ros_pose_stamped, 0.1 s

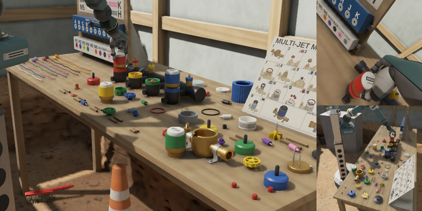R 687 -131 118, 2 5 -100, 95 -30 0, 33, tips 10 14 124, 13 79 125, 6 45 63. Base. Camera -943 -1024 504, 87 37 -32, 40 -92 1
pose: {position: {x: 0.6865, y: -0.1313, z: 0.1179}, orientation: {x: -0.807, y: -0.589, z: -0.023, w: 0.017}}
gripper: {position: 0.0331}
thumb: {thumb_x: 0.0095, thumb_y: 0.0136, thumb_z: 0.1240}
index: {index_x: 0.0132, index_y: 0.0787, index_z: 0.1249}
middle: {middle_x: 0.0063, middle_y: 0.0447, middle_z: 0.0630}
base: {forward: 0.0000, left: 0.0000, turn_left: 0.000}

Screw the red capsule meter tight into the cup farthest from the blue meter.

pose: {position: {x: 0.6864, y: -0.1320, z: 0.1179}, orientation: {x: -0.806, y: -0.591, z: -0.021, w: 0.014}}
gripper: {position: 0.0180}
thumb: {thumb_x: 0.0265, thumb_y: 0.0517, thumb_z: 0.1140}
index: {index_x: 0.0187, index_y: 0.0428, index_z: 0.1141}
middle: {middle_x: 0.0063, middle_y: 0.0448, middle_z: 0.0630}
base: {forward: -0.0001, left: 0.0000, turn_left: -0.001}
